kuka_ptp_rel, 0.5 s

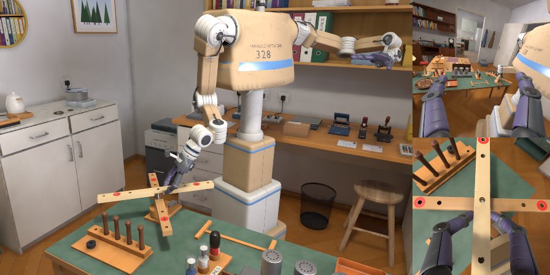R joints -20 -11 25 100 72 -54 111, 46 -507 118, -24 -49 -84, -90 44 0, 23, tips 0 -19 145, 0 21 146. L joints 53 64 -38 76 -84 65 122, 374 294 557, 2 -100 -7, -97 -3 22, 126, tips 0 75 146, 0 -74 147. Torso joints 716. Base. Camera 888 -1066 666, -71 63 -33, 66 75 1

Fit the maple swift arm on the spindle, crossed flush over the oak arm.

R: PTP_REL {A1 0.19, A2 -0.20, A3 0.74, A4 -3.09, A5 -4.44, A6 1.21, A7 4.62}
R: GRIP(8.4)
